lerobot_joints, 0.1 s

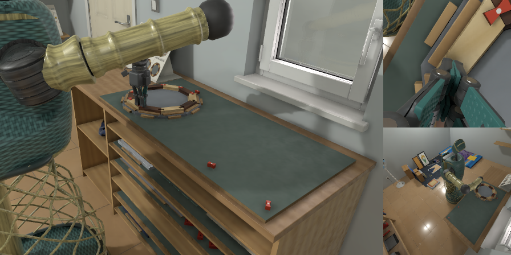R joints 108 18 67 123 -85 -66 -14, 511 92 61, 0 0 -100, 91 41 0, 0. Torso joints 613. Base. Camera -25 -1106 625, 50 73 -46, 84 -54 5
{"j1.pos": 107.9, "j2.pos": 17.7, "j3.pos": 66.5, "j4.pos": 122.8, "j5.pos": -84.5, "j6.pos": -66.1, "j7.pos": -13.7, "grip.pos": 0, "t1.pos": 612.8, "forward.pos": 0.0, "left.pos": 0.0, "turn_left.pos": 0.0}

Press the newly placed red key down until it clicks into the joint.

{"j1.pos": 107.7, "j2.pos": 17.7, "j3.pos": 66.1, "j4.pos": 122.7, "j5.pos": -84.6, "j6.pos": -65.8, "j7.pos": -13.8, "grip.pos": 0, "t1.pos": 611.4, "forward.pos": 0.0, "left.pos": 0.0, "turn_left.pos": 0.0}
